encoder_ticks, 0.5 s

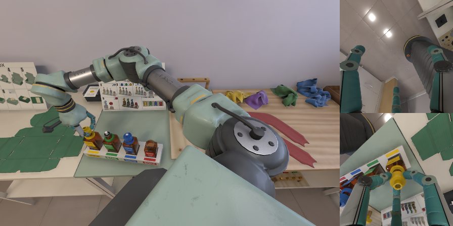R joints 91 20 -101 77 -116 96 -127, 576 -105 167, 1 -2 -100, 90 -44 1, 29, tips 0 -20 146, 22 13 146, -19 12 146. L joints 138 85 -112 124 -126 141 -73, 304 430 349, 0 0 -100, 50 -87 0, 142, tips 0 82 147, 71 -41 147, -71 -41 147. Torso joints 424. Base. Head -52 47. Camera 74 -60 659, 41 -54 -74, -79 -61 0
3088,2276,897,2920,724,3145,602,29,0,-20,146,22,13,146,-19,12,146,3622,3017,775,3460,614,3653,1214,142,0,82,147,71,-41,147,-71,-41,147,424,0,0,2048,1456,2587

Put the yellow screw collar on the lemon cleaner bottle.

3038,2278,989,2902,637,3233,1383,14,0,-12,143,4,7,139,-3,6,139,3626,3015,777,3458,613,3659,1211,142,0,82,147,71,-41,147,-71,-41,147,422,0,0,2048,1457,2587
